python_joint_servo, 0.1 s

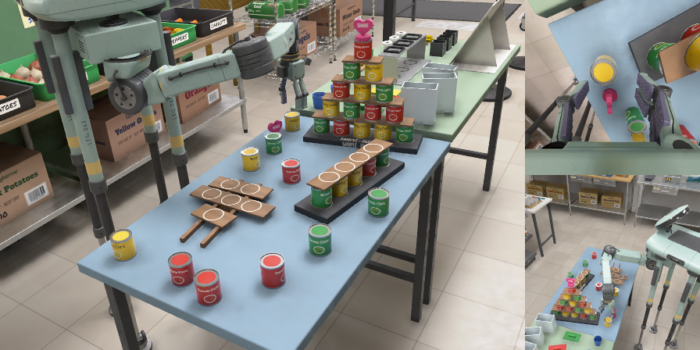R joints -40 104 -93 97 -76 86 40, 235 522 107, 1 -1 -100, 99 11 1, 76. Torso joints 606. Base. Camera 1637 -418 769, -76 43 -48, 53 84 -8
arm.servo_j([-0.698, 1.824, -1.618, 1.700, -1.325, 1.502, 0.697])
arm.gripper.move(0.076)
torso.move(0.606)
base.move(0.000, 0.000, 0.000)

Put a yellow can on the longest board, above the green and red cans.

arm.servo_j([-0.738, 1.804, -1.641, 1.688, -1.347, 1.479, 0.722])
